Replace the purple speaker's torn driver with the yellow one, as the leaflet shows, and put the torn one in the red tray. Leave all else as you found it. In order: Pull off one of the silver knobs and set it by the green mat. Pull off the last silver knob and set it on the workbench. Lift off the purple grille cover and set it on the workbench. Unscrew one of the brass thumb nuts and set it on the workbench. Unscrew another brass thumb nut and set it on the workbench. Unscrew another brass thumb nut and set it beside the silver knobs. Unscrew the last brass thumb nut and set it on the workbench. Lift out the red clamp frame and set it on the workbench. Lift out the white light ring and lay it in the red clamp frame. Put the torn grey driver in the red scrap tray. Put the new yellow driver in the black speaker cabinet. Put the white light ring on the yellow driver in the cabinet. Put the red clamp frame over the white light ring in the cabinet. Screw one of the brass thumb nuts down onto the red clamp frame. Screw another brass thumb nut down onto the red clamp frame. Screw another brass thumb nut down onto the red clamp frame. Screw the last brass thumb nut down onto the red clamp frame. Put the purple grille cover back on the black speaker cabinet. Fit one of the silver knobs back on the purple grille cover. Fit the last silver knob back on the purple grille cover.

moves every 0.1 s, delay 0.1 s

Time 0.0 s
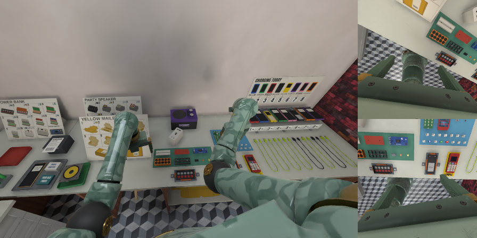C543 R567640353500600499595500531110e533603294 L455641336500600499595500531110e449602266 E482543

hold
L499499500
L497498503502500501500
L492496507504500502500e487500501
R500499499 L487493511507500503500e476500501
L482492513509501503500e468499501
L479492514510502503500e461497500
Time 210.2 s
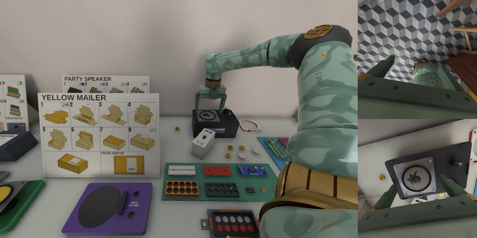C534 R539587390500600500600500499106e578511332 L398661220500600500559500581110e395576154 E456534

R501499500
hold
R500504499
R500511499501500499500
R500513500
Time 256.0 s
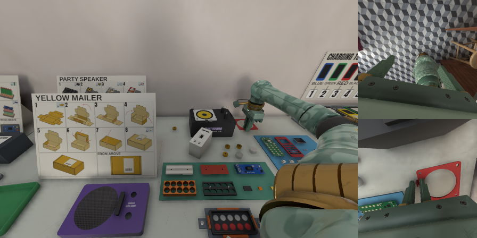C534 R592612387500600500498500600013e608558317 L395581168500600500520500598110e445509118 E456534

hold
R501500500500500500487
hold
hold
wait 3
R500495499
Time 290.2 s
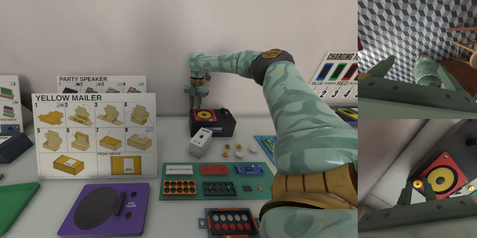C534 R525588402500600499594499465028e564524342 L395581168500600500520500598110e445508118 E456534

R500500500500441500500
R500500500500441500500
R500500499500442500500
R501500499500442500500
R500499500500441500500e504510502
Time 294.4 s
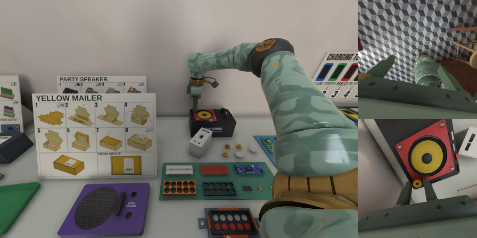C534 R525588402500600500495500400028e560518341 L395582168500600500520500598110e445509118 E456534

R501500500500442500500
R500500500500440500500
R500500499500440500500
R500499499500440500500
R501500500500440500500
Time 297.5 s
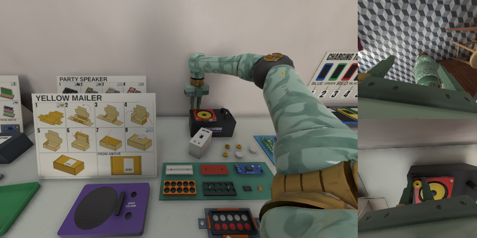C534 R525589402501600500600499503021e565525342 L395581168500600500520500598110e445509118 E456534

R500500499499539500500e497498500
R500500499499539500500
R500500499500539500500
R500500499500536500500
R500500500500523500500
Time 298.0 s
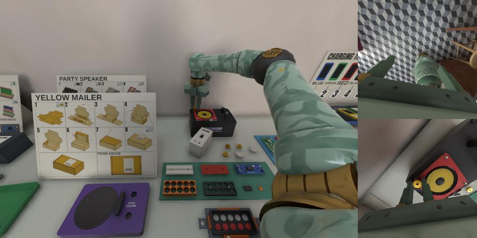C534 R525588401501600500578499438021e563522341 L395581168500600500520500598110e445508118 E456534

R501499501500509500500
hold
hold
R501499500500519500500
R500499500500537500500
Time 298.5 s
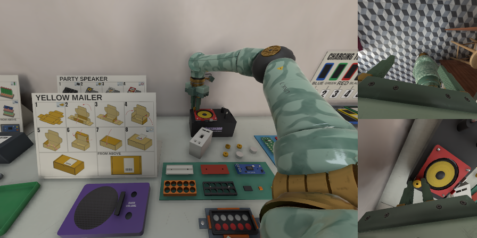C534 R525588401500600499567499426020e563521341 L395581168500600500520500598110e445508118 E456534

R500499500500546500500
R501499500500545500500
R500499500500496500500
hold
hold
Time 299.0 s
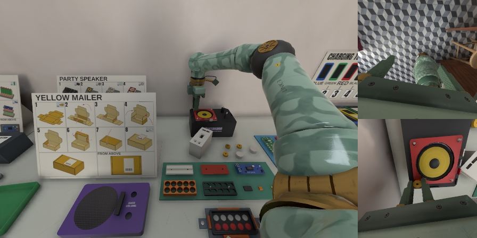C534 R525588402500600499534499406020e561519341 L395581168500600500520500598110e445508118 E456534

hold
hold
hold
Re504507502
R500500499e508512503
Re509514503
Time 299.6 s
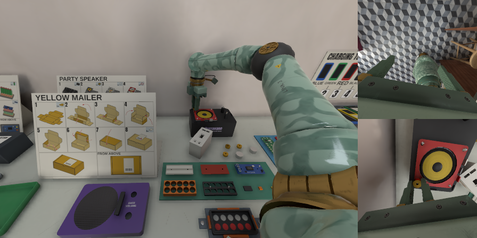C534 R525588401500600499535499407020e563521341 L395581168500600500520500598110e445508118 E456534

Re508516504
Re508516503
Re506515503
Re505516503 Le502502500
Re504516502
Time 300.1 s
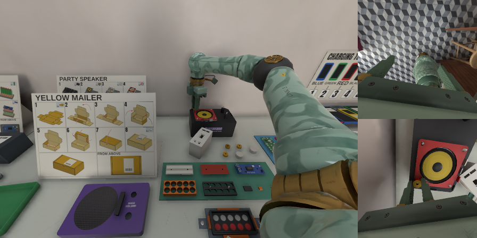C534 R525588401501600499536499407020e566529343 L395580167500600500520500598110e445508118 E456534

hold
hold
hold
hold
R500500500500500501510
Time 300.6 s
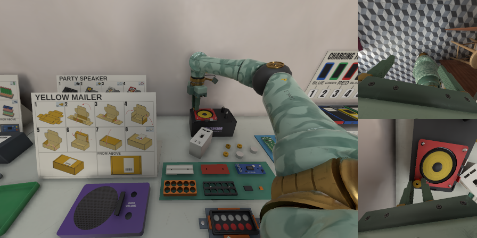C534 R525588401501600499536499407020e567531343 L395580167500600500520500598110e445508118 E456534

R500500500500500501509
hold
hold
R500498499
R500494499
R501489499501499500500
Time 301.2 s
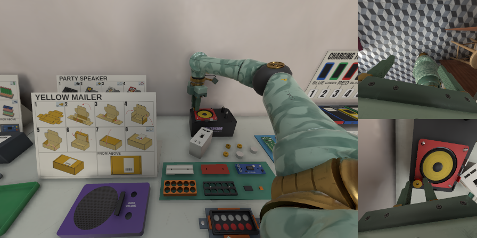C534 R525587401500600499536499407029e567531343 L395580167500600500520500598110e445508118 E456534

R502484498501497500500
R506482494501490500500
R517488485500473500500
R527496476500458499500
R532500471500450499500e545517486
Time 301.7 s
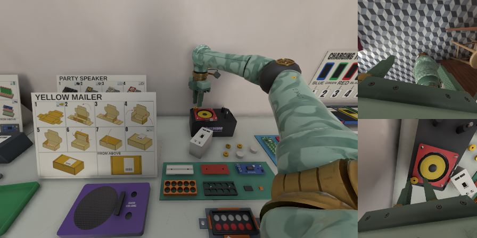C534 R530581397500600500559500419029e577530340 L395581167500600500520500598110e446508118 E456534

R533501469500447499500e543521483
R533502469500447499500e539521481
R533503470499448499500
R533504470499447499500
R533504469499447499506
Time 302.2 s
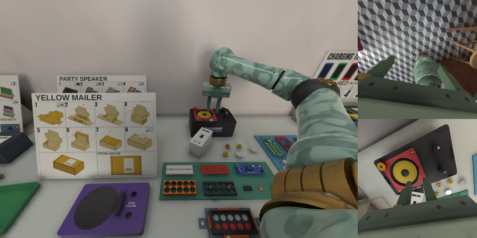C534 R546582381500600501600500501029e598542329 L395581168500600500520500598110e445508118 E456534

R533506469499447499500
R532511470499448499500
R530522472499451499500e524526471
R528532473500454499500e521531468
R526537476500459499500
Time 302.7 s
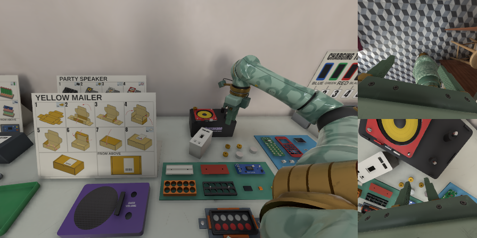C534 R562589366499600501559500581035e611557314 L395581168500600500520500598110e445508118 E456534

R522536480499465499500
R517532485499474499500
R511523490500482499500
R505512494
R502503498500497500500
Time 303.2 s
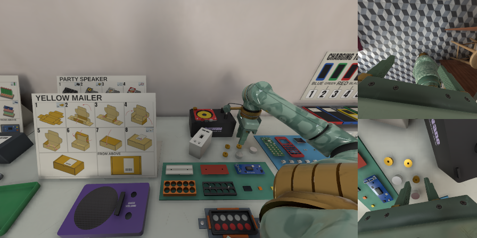C534 R571605357500600500512500599035e614571303 L395581168500600500520500598110e445509118 E456534

hold
hold
R500506499500501500500
R501513498499502500500
R501515499
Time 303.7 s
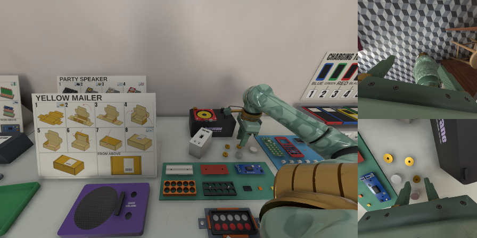C534 R571607357500600500512500599035e614573302 L395581168500600500520500598110e445509118 E456534

R500512500
R500507499
R500503499
hold
hold
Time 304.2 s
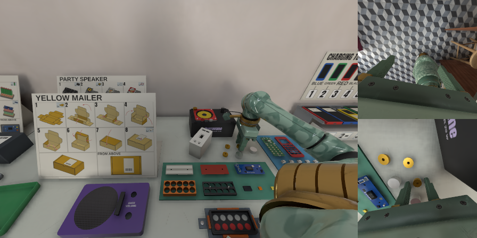C534 R571612357500600499513501599035e613575301 L395581168500600500520500598110e445509118 E456534

R500499500500500500466
hold
hold
hold
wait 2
R500494500
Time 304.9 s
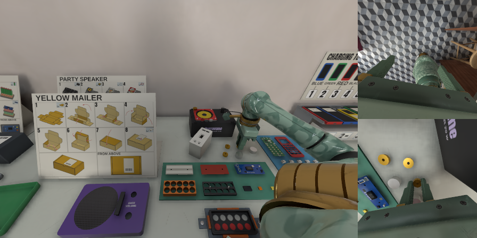C534 R571612357500600499513501599020e613575302 L395581168500600500520500598110e445509118 E456534

R500487500500498500500
R497478502500489500500
R494471506500478500500
R490467510500464499500
R488467513500453499500e495474522
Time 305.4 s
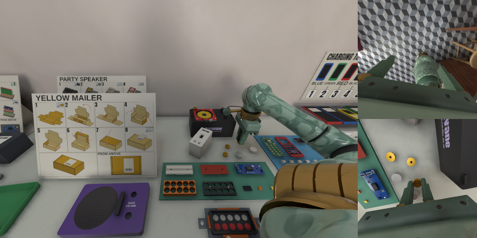C534 R569602359500600499491501600020e613567307 L395581168499600500520500598110e445509118 E456534

R486469514500448500500e493474522
R486472513500448500500e492476520
R486475514501447500500
R486479514501447500500
R486483514500447500500
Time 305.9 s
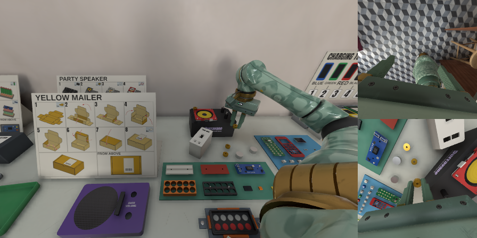C534 R562586366500600500413501550020e608555318 L395581168500600500520500598110e445508118 E456534

R486488514500447500500
R486491514500447500500
R486494514501447501500
R486496514501447501500
R487498514501447500500
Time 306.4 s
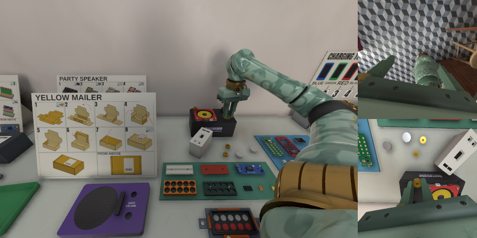C534 R555582373500600499410500457020e602547325 L395581168500600500520500598110e445508118 E456534

R487500513501450500500
R488501512500455501500
R493501507500472501500
hold
R500500500501498500500
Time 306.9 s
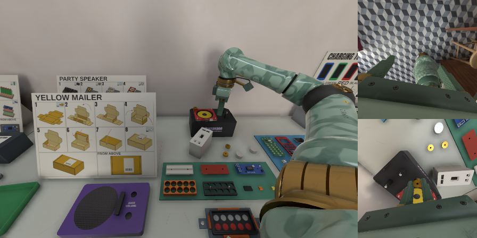C534 R550582379500600499460499408020e599541328 L395581168500600500520500598110e445508118 E456534

hold
hold
hold
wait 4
R496503501
R492506502
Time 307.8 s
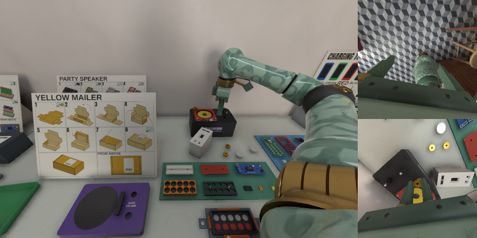C534 R549582379500600500461500408020e598541329 L395581168500600500520500598110e445508118 E456534

R492507502
R495506501
R498505500
R500505499
R500505499
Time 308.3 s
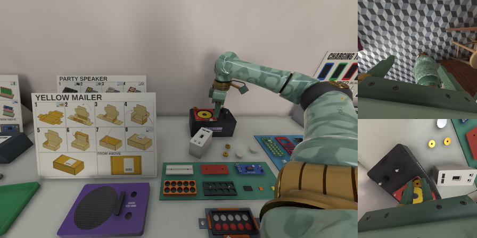C534 R547585380500600500461500408020e597540329 L395581168500600500520500598110e445508118 E456534

R500505500500504501500
R500504500499522500500
R500502499499543500500
R500502499500553500500
R500501499500551501500
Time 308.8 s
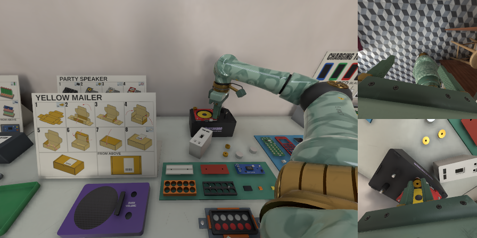C534 R546587380500600500427500431020e597540329 L395581168500600500520500598110e445508118 E456534

R500499499500533501500
R500498499499514500500
R500497499
hold
hold
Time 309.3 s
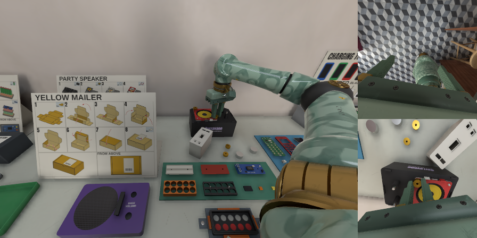C534 R546587380500600499406500465020e597539329 L395581167500600500520500598110e445508118 E456534

R500499499500504500500
R500500499500511500500
R500500499500529501500
R500500499500547501500
R500500499500557500500
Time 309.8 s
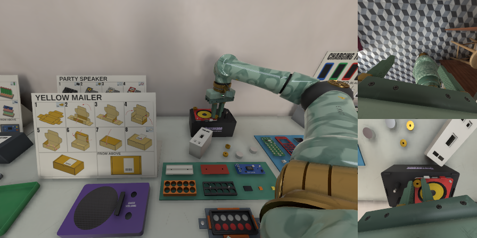C534 R546587380500600500400500493020e597539329 L395581168500600500520500598110e445508118 E456534

R500500499499559500500
R500500499499560501500
R500500499500559501500e501501500
R500500499500559500500
R500500499500559501500
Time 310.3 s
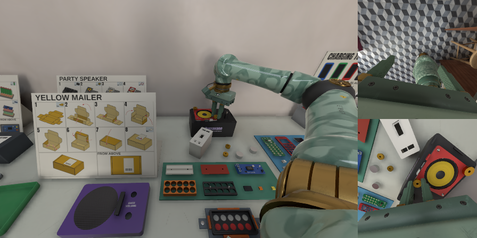C534 R546587380500600500447500585020e597538329 L395581168500600500520500598110e445508118 E456534

R500500500500559501500e501502501
R500500500499559501500
R500500500499559501500
R500500500500559501500
R501500500500560500500
